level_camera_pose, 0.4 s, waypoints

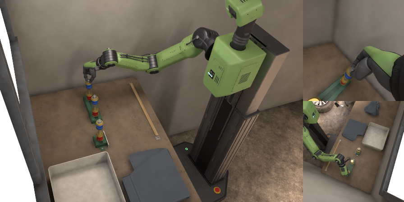R -205 1133 1172, -13 98 -14, -75 -1 66, 3, tips 12 34 124, 17 59 125, 7 45 63, -10 43 55. Base. Camera 2109, 8 73 68, 99 -11 0
R449783543487598486425499566003t500500500i500500500m500500500r500500500 B500500500

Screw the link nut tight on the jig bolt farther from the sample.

R449784544486598485427500569000t517539478i507466481m500499501
